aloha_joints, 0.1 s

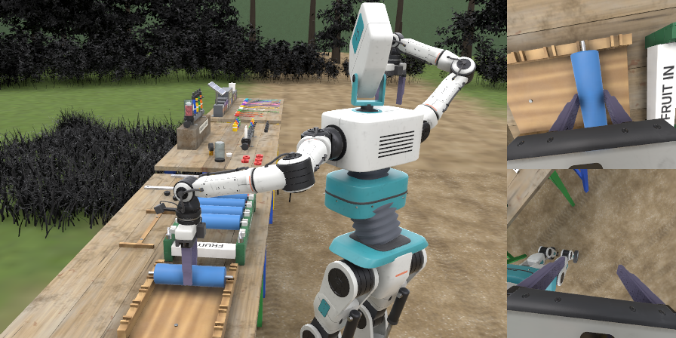R joints 9 130 18 97 -45 108 -162, 309 -402 427, 0 0 -100, 0 -100 0, 128. L joints 87 133 -102 96 90 -76 14, 75 672 48, 0 0 -100, 78 -63 0, 57. Torso joints 373. Base. Camera -974 1178 721, 79 -54 -29, -56 -83 1
[1.527, 2.318, -1.786, 1.684, 1.570, -1.323, 0.253, 0.45, 0.156, 2.260, 0.320, 1.695, -0.787, 1.882, -2.828, 1.00, 0.373, 0.000, 0.000, 0.000]

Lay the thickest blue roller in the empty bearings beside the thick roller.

[1.502, 2.335, -1.667, 1.718, 1.594, -1.421, 0.269, 0.37, 0.155, 2.262, 0.321, 1.691, -0.786, 1.885, -2.830, 1.00, 0.372, 0.000, 0.000, 0.000]
